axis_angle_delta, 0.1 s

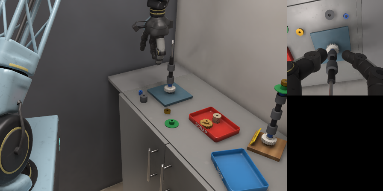R 553 602 998, 1 1 -100, -9 100 1, 26, tips 0 -27 176, 30 106 171, 0 23 178, -30 111 168. Camera 276 -498 1514, 17 83 -53, 98 -20 1

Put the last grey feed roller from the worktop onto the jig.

position: -3.1 -1.1 -4.2; rotation: -0.02 0.02 1.00 17.0; gripper: 4.7; thumb: 0.0 -1.2 0.0; index: 0.0 1.6 -1.1; middle: 0.0 1.2 0.0; ring: 0.0 1.1 -0.9
